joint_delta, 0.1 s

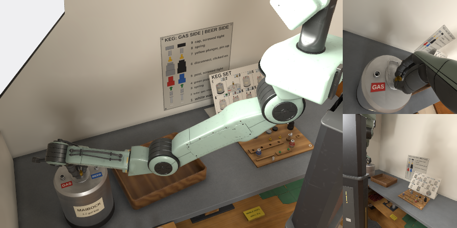R joints -39 50 50 -38 -104 92, 680 334 1035, 0 0 -100, 50 -87 0, 12, tips 19 40 148, 31 71 149, 7 72 149, -14 51 68. Torso joints 761. Base. Camera -234 819 2115, 51 -58 -64, -76 -64 -3

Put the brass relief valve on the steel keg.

R502553391515491609488t503512497i499495498m500496499r500499501 B500500500
